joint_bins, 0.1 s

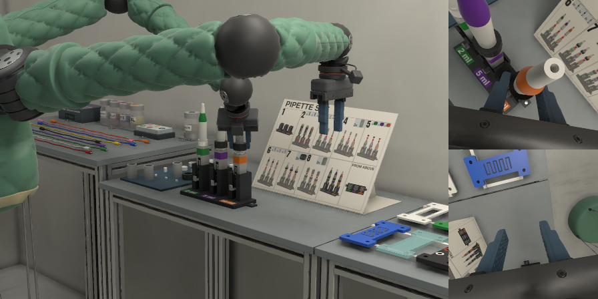R joints 123 70 -122 101 -80 87 -66, 731 -547 274, 0 0 -100, -100 -7 0, 46. L joints 113 -4 -121 92 87 -82 -43, 759 -182 175, 42 40 -82, 69 -72 1, 36. Torso joints 707. Camera -620 -1731 591, 64 74 -20, 76 -65 0

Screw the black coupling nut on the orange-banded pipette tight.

128 128 128 128 128 128 128 106 129 135 127 139 111 145 105 73 128
